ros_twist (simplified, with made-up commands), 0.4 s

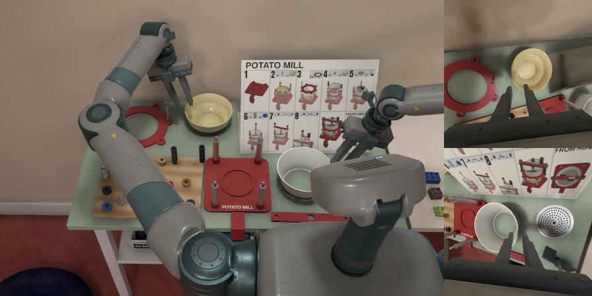R 528 -114 109, 0 31 -95, 1 -95 -31, 26. L 742 355 128, -1 -25 -97, 2 -97 25, 31. Base. Camera -299 214 1131, 65 1 -76, 3 -100 1

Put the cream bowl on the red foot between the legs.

right_twist: {linear: {x: 0.000, y: 0.000, z: 0.000}, angular: {x: 0.00, y: 0.00, z: 0.00}}
right_gripper: {position: 0.026}
left_twist: {linear: {x: 0.038, y: 0.014, z: -0.046}, angular: {x: -0.02, y: 0.00, z: -0.01}}
left_gripper: {position: 0.031}
cmd_vel: {linear: {x: 0.000, y: 0.000}, angular: {z: 0.000}}
